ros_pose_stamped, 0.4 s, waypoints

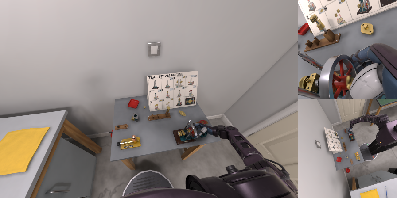R 354 -356 67, -8 91 -40, 94 -6 -33, 81, tips 13 -9 104, 16 89 104, 3 87 106, -11 84 102, -23 82 89. Base. Camera 128 -17 710, 65 -11 -75, -17 -99 0
pose: {position: {x: 0.3536, y: -0.3559, z: 0.0667}, orientation: {x: -0.667, y: -0.506, z: -0.290, w: 0.464}}
gripper: {position: 0.0806}
thumb: {thumb_x: 0.0135, thumb_y: -0.0092, thumb_z: 0.1036}
index: {index_x: 0.0162, index_y: 0.0888, index_z: 0.1042}
middle: {middle_x: 0.0031, middle_y: 0.0871, middle_z: 0.1057}
ring: {ring_x: -0.0106, ring_y: 0.0836, ring_z: 0.1021}
little: {little_x: -0.0232, little_y: 0.0820, little_z: 0.0889}
base: {forward: 0.0000, left: 0.0000, turn_left: 0.000}

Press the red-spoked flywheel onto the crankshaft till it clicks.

pose: {position: {x: 0.3539, y: -0.3559, z: 0.0669}, orientation: {x: -0.667, y: -0.506, z: -0.290, w: 0.464}}
thumb: {thumb_x: 0.0139, thumb_y: -0.0105, thumb_z: 0.1035}
index: {index_x: 0.0163, index_y: 0.0901, index_z: 0.1038}
middle: {middle_x: 0.0031, middle_y: 0.0881, middle_z: 0.1062}
ring: {ring_x: -0.0105, ring_y: 0.0845, ring_z: 0.1022}
little: {little_x: -0.0237, little_y: 0.0836, little_z: 0.0881}
base: {forward: 0.0000, left: -0.0002, turn_left: 0.000}
